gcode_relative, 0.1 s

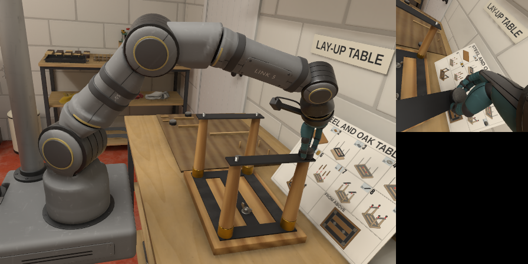R 584 -51 259, -1 -1 -100, 81 59 -1, 28, tips 12 18 104, 20 59 105, 5 59 104. Base. Camera 124 -592 571, 29 87 -40, 96 -28 9

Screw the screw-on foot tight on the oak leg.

G91 G1 X-0.5 Y0.4 Z-0.3 A0.0 B0.2 C-10.8 S12.5
